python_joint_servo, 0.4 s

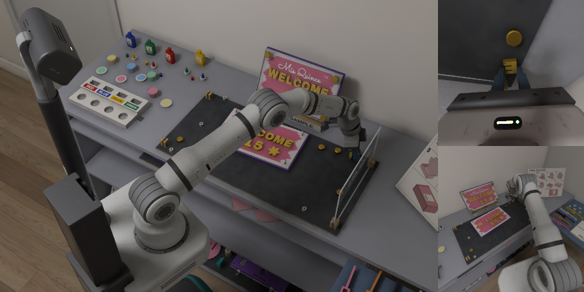R joints 6 67 58 -18 44 59, 804 -127 25, 18 -24 -96, 80 60 0, 25. Torso joints 533. Base. Camera -318 -828 1487, 40 54 -74, 77 -63 -5
arm.servo_j([0.105, 1.178, 1.006, -0.313, 0.775, 1.032])
arm.gripper.move(0.025)
torso.move(0.533)
base.move(0.000, 0.000, 0.000)

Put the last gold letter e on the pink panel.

arm.servo_j([0.099, 1.043, 1.215, -0.339, 0.708, 1.073])
arm.gripper.move(0.016)
